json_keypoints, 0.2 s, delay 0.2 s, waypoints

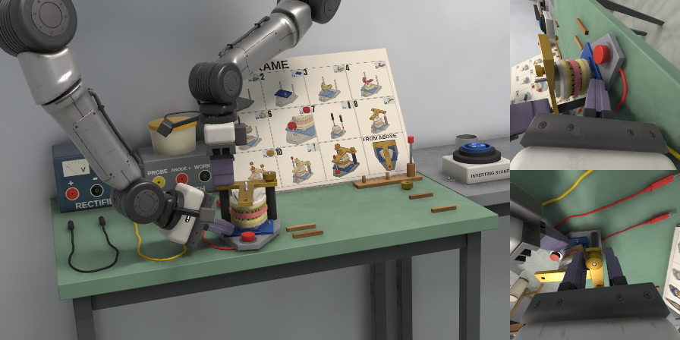R 25 30 953, 0 0 -100, 97 -25 0, 33. L -49 56 882, 18 -86 -48, -11 47 -88, 0. Base. Camera -1326 369 1337, 93 -27 -26, -30 -95 -6
{"right": {"points": [25.0, 30.7, 1073.5, -0.5, 36.8, 953.5, 50.4, 23.7, 953.5]}, "left": {"points": [-71.3, 159.4, 939.3, -50.4, 60.9, 873.2, -48.3, 51.6, 890.8]}, "base": [0.0, 0.0, 0.000]}

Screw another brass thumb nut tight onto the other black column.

{"right": {"points": [24.9, 29.8, 1073.6, 7.8, 32.8, 953.6, 41.7, 25.7, 953.6]}, "left": {"points": [-71.0, 158.8, 937.0, -50.3, 61.0, 869.8, -48.1, 51.5, 887.3]}, "base": [0.0, -0.2, 0.000]}
